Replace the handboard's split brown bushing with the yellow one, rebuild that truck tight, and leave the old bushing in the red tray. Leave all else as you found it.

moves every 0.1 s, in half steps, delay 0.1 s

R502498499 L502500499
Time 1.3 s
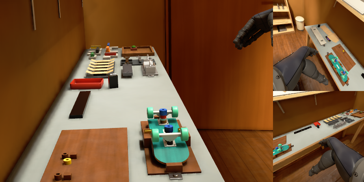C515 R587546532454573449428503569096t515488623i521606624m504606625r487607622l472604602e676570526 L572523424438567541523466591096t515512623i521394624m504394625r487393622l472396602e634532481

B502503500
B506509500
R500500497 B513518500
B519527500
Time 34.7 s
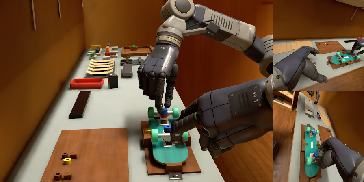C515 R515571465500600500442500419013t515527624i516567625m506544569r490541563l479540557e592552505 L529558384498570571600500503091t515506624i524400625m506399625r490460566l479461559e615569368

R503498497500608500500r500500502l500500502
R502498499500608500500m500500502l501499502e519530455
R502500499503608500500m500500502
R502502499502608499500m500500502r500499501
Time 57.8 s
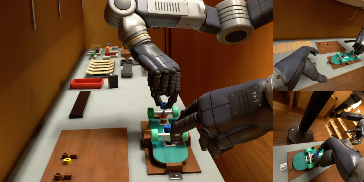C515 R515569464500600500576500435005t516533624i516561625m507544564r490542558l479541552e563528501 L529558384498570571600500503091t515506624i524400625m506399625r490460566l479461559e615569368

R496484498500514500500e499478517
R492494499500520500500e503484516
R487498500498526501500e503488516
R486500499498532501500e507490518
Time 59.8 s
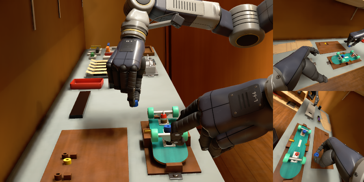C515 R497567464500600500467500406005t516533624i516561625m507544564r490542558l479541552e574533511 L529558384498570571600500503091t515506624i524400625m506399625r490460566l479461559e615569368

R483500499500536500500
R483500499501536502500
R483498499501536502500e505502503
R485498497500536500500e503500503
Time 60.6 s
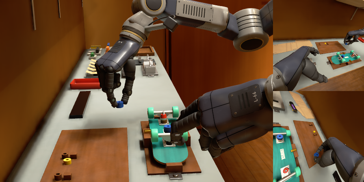C515 R489567463501600500423500436005t516533624i516561625m507544564r490542558l479541552e576535511 L529558384498570571600500503091t515506624i524400625m506399625r490460566l479461559e615569368

R490526498501526502500
R493550498500518500500
R497558500500510500500e511520491
R500552500
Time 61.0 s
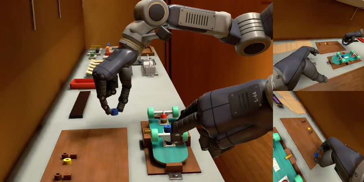C515 R486573463501600500412500453005t516533624i516561625m507544564r490542558l479541552e577538509 L529558384498570571600500503091t515506624i524400625m506399625r490460566l479461559e615569368

R503536500
R503520500
R503512500
R502508499
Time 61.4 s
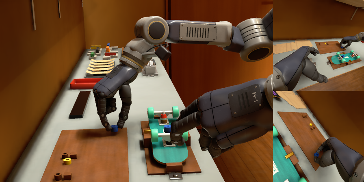C515 R486582463500600500411500454005t516533624i516561625m507544564r490542558l479541552e579541507 L529558384498570571600500503091t515506624i524400625m506399625r490460566l479461559e615569368

R502506499
R502504499t499503500i500495499
R503502500t500501500i500498500
Rt500499500i500501500
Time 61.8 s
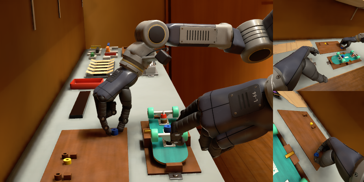C515 R486584463500600500411500454005t516532624i516561625m507544564r490542558l479541552e579542507 L529558384498570571600500503091t515506624i524400625m506399625r490460566l479461559e615569368

Rt500498500i500503500
R502500499t500497500i500504500
hold
Rt500498500m500500502r500500502l500499502
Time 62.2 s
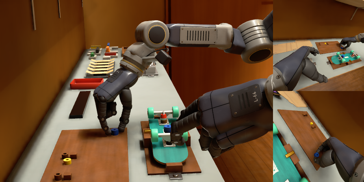C515 R486584463500600500411500454009t515530624i516564625m507544565r490542558l479541552e579542507 L529558384498570571600500503091t515506624i524400625m506399625r490460566l479461559e615569368

Ri500502500
Rm500500502
Rt500499500m500500502r500500502l500499502
Rm499501504l500499504
R502500499t500499500r500500502
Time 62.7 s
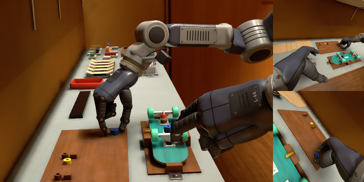C515 R486584463500600500411500454012t515528624i516567626m507544567r490542561l478540555e579542507 L529558384498570571600500503091t515506624i524400625m506399625r490460566l479461559e615569368

R502502499t500499500i499500500m500501503r500500502l501500503
Rm500500502
R503502500m500500502r500500502
Rl500500501
Rm500500502r500499501
R501500502
R501490502m500499501r500499501
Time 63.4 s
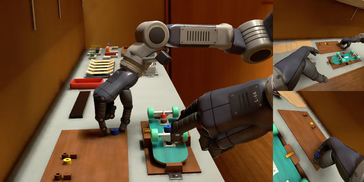C515 R486584463500600500411500454013t515527624i515567625m506545572r490542564l479539559e579542507 L529558384498570571600500503091t515506624i524400625m506399625r490460566l479461559e615569368

R501474502m500499501
R502452499r500499501
R502436499i500499500m500500501r500499501
R507432499500502500500t500504499i501495499e489472515
